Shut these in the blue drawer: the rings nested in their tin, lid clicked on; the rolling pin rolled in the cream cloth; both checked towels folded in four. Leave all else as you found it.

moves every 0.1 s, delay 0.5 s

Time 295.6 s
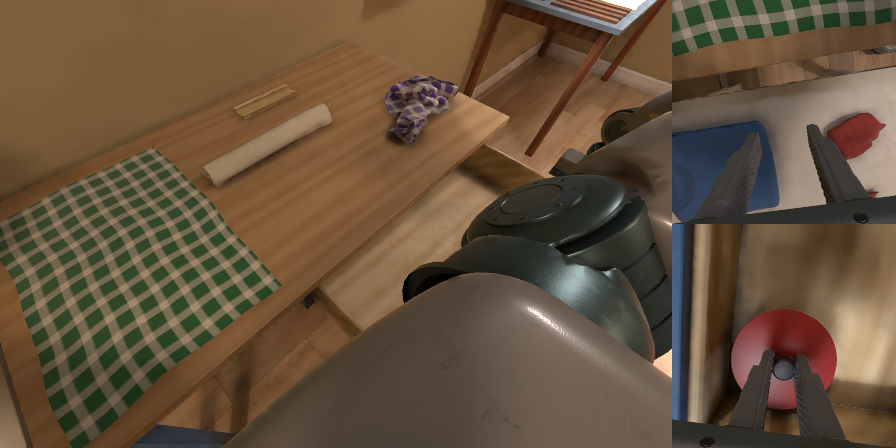C554 R631656362500600500431500573022e634517316 L345602275501600500568500426049e348529190 E457554

hold
R500501499
R499500499500500500510
R499500499500500500504
R500499499500500500510
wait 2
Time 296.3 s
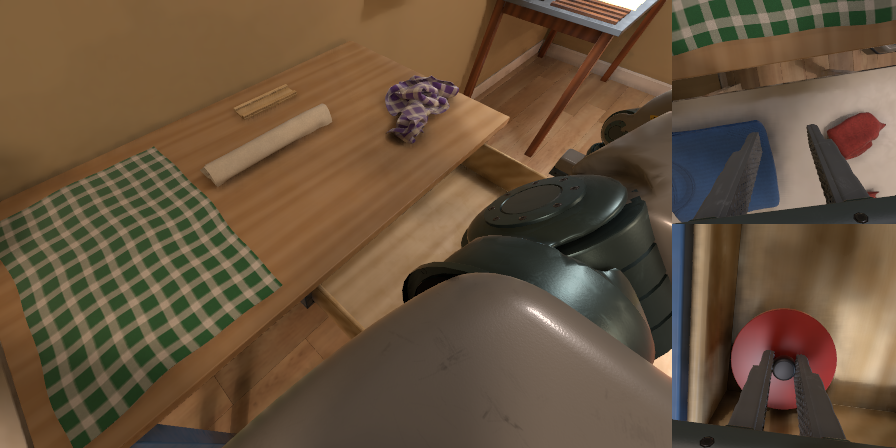C554 R631656362500600500431500573022e634517317 L346602275501600500568500426049e348529190 E457554

hold
R500498499
R500491499
R500482499
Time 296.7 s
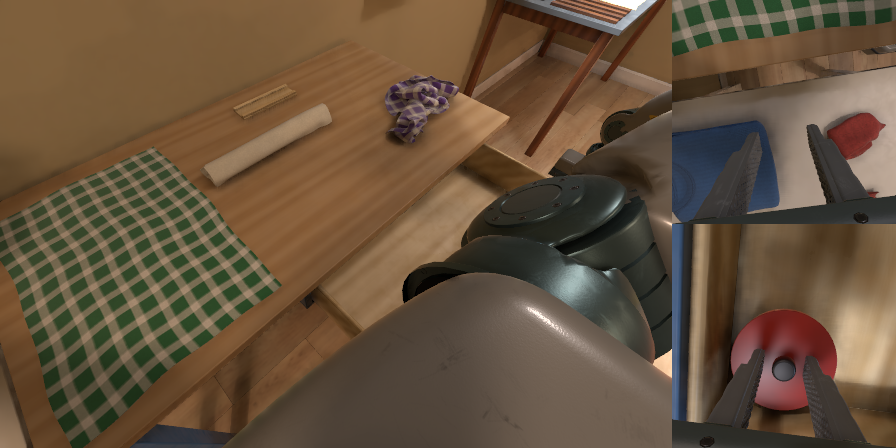C554 R631657362500600500431500573042e634517317 L345602275501600500568500426049e348529190 E457554

R500467499
R499454499
R496445499
R493442501500500500514
R488442502
R483443504500500500514
